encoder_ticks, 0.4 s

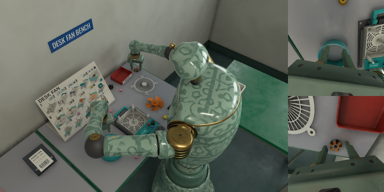R joints 59 43 -45 42 89 -98 -75, 540 -506 21, -2 -1 -100, 99 10 -2, 56. L joints 99 27 -112 95 112 -81 47, 483 124 109, 0 1 -100, -70 -72 0, 40. Torso joints 330. Base. Camera 35 716 1231, 22 -61 -76, -94 -34 0
2714,2533,1538,2531,3059,937,1198,56,3170,2356,770,3130,3328,1122,2584,40,330,0,0,2048

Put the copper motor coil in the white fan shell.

2713,2525,1537,2516,3050,952,1185,56,3170,2356,770,3131,3328,1122,2584,40,330,0,0,2048
